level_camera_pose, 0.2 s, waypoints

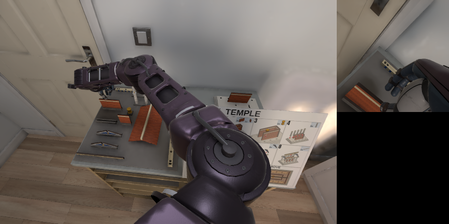R -303 507 526, 0 100 0, 11 -1 99, 17, tips 12 24 104, 20 55 105, 5 54 105, -8 34 55, -18 33 50. Base. Head -56 50. Camera 612, 0 77 64, 100 0 0
R424627381500600500511499599017t500500500i500500500m500500500r500500500l500500500 B500500500 E500500

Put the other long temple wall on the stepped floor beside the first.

R424629381500600500510500599018i500499500m500499500 E501500
